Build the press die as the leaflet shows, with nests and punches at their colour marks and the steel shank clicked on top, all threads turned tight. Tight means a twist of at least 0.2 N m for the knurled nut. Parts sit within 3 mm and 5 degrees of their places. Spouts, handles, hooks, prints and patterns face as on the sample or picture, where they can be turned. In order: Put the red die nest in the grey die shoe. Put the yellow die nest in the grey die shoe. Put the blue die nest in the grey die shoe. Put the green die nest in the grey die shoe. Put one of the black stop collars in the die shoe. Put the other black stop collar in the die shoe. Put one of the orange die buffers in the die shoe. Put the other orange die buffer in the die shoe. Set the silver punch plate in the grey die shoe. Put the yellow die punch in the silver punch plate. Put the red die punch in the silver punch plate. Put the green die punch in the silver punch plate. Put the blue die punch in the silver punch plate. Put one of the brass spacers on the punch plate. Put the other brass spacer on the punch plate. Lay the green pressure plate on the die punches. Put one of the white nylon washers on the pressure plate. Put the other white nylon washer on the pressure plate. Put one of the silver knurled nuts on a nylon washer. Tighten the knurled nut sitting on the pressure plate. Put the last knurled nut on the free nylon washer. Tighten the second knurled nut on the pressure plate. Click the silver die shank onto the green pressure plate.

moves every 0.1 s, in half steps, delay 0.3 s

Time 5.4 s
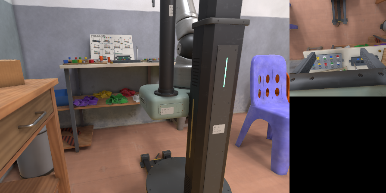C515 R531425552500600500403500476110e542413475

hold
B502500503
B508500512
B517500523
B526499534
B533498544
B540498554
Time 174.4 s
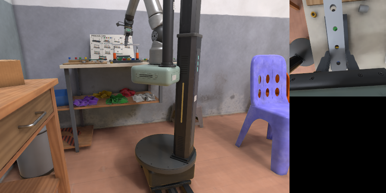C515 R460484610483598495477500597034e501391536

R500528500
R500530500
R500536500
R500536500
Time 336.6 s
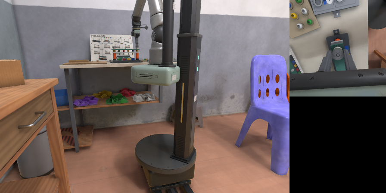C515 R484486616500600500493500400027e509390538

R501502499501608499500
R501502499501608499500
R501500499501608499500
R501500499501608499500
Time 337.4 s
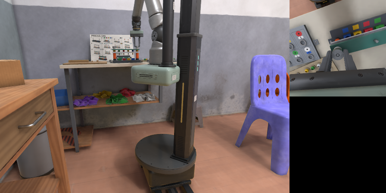C515 R484486616500600500402500518027e503390536

R499500499500608500500
R499500499500608500500
R499500499500608500500
R499500499500608500500e470508490
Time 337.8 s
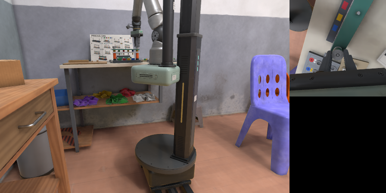C515 R484487616500600500447500585027e499391535

R499500499500608500500
R499500499500608500500
R499500499500608500500
R500500500500608500500
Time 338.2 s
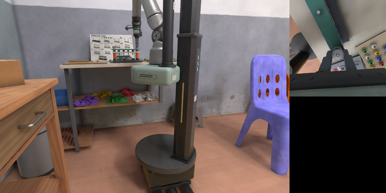C515 R484487616500600500528500596027e493393533

R500500500501608499500
R500500500501600499500
R500500500501562499500
hold
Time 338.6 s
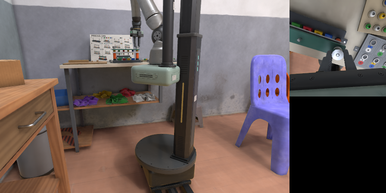C515 R484487616499600500590501544027e486395532

hold
R500500500501500499500
R500500500501500499510
hold
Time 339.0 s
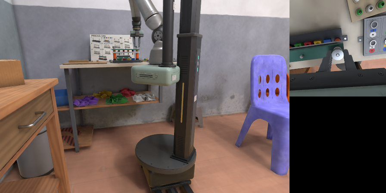C515 R484487616499600500598501518027e484396531

hold
hold
R500500500500492500500
R500500500500454500500
R500500500500412500500
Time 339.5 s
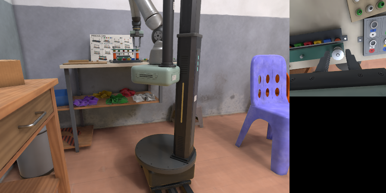C515 R484487616500600500598500518037e484396531

R500500500500396500500
R500500500500392500500
R500500500499392499500
R500500500499392499500
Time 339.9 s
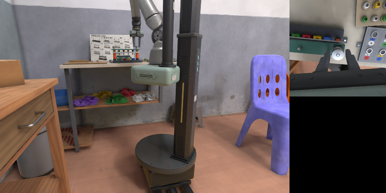C515 R484487616500600500580500559037e489394532

R500500500499392501500
R500500500499392501500
R500500500500392500500
R500500500500392500500
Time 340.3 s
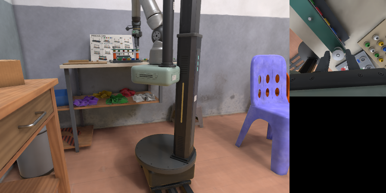C515 R484487616500600500510500600037e495392534

R500500500500392500500
R500500500500392500500
R500500500499394499500
R501500501499392499500
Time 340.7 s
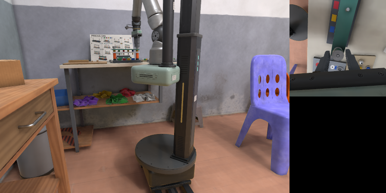C515 R484487616500600500432500574037e500391535

R501500501500392500500
R500500500500392500500
R500500500500392500500
R500500500499392499500
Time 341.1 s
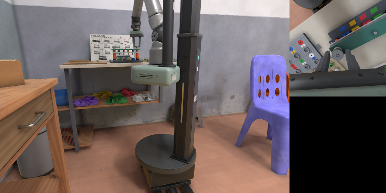C515 R484487616501600500400501499037e504390536

R501500499499392499500
R500500500500392500500
R500500500500392500500
R500500500499392499500
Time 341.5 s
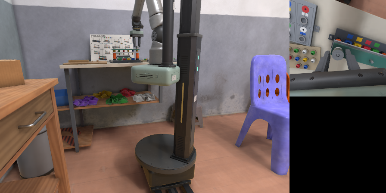C515 R484487616501600500433501425037e507390537

R500500500499392499500
R500500500499392501500
R500500500499392501500
R500500500500392500500
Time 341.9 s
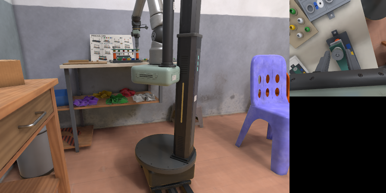C515 R484487616501600501511501401037e510390538

R499500499500392500500
R500500500500392500500
R500500500500392500500
R500500500500400500500
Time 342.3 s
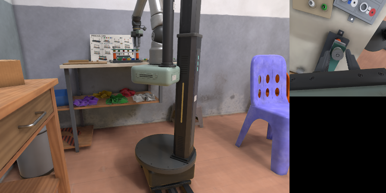C515 R484487616500600501581500442037e514390539

R500500500500438500500
hold
R500500500500498500500
R500500500500500500463
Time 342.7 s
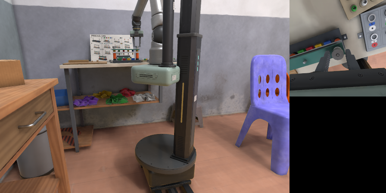C515 R484487616500600500599500514037e516390540

hold
hold
hold
hold
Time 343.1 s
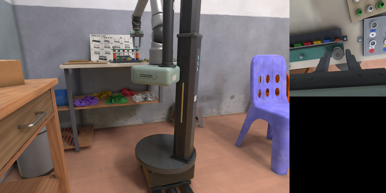C515 R484487616500600501598500518027e516390540

hold
R500502500500548500500
R500502500500594500500
R500502500500606500500
R500502500500608500500
R500502500500608500500
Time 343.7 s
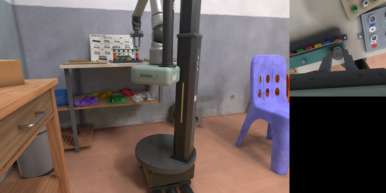C515 R484487616500600500598500482027e515390540

R500500500501608501500
R500500500501608501500
R500500500503608500500
R500500500501608499500
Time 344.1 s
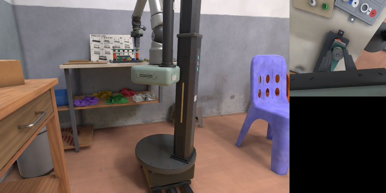C515 R484487616500600500553500415027e512390539

R500500500503608500500
R500500500503608500500
R501500499501608499500
R501500499501608499500
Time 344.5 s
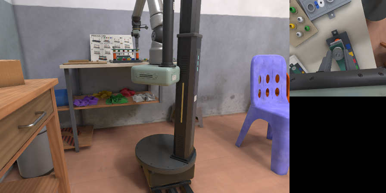C515 R484487616500600500472500404027e508390538

R501500499501608499500
R501500499501608499500
R501500499501608499500
R501500499501608499500
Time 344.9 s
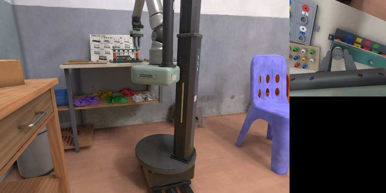C515 R484487616500600500410500456027e505390537

R501500499501608499500
R500500497501608499500
R499500499501608499500
R499500499501608499500
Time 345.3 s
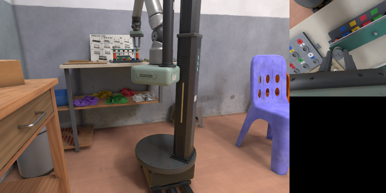C515 R484487616500600499407500538027e502391536

R499500499500608500500
R499500499500608500500
R499500499500608500500
R499500499500608500500
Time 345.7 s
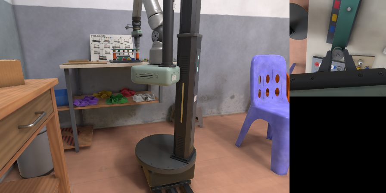C515 R484487616500600500466500594027e498391535

R499500499500608500500
R499500499500608500500e466510492
R500500500500608500500
R500500500500608500500
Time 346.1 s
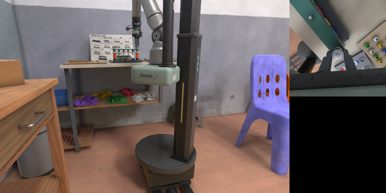C515 R484487616500600500547500588027e492393533

R500500500500600500500
R500500500500562500500
hold
hold
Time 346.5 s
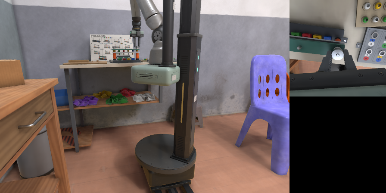C515 R484487616500600500596500527027e485396532

R500500500500500500500
R500500500500500500510
hold
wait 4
R500500500500492500500
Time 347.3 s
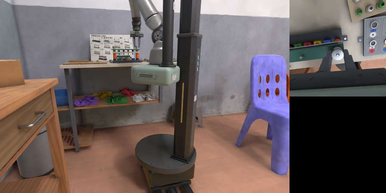C515 R484487616500600500598500518027e484396532

R500500500500454500500
R500500500500412500500
R500500500500396500500
R500500500500394500500
